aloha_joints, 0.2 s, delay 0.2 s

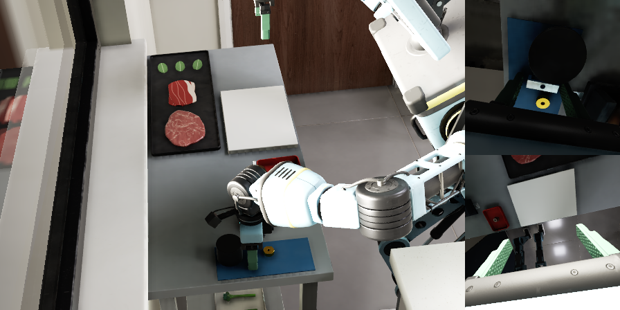R joints 159 45 -98 96 -60 106 -126, 465 -247 319, 1 0 -100, 0 -100 0, 110. L joints 133 41 -117 90 101 -72 40, 562 255 18, 0 -1 -100, -10 -100 1, 63. Torso joints 374. Camera 656 1341 1235, -4 -76 -65, -99 10 -5
[2.324, 0.708, -2.043, 1.579, 1.767, -1.250, 0.700, 0.57, 2.773, 0.787, -1.709, 1.680, -1.050, 1.853, -2.204, 1.00, 0.374]

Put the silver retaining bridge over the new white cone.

[2.324, 0.708, -2.043, 1.579, 1.767, -1.250, 0.700, 0.35, 2.772, 0.787, -1.709, 1.680, -1.050, 1.853, -2.204, 1.00, 0.374]
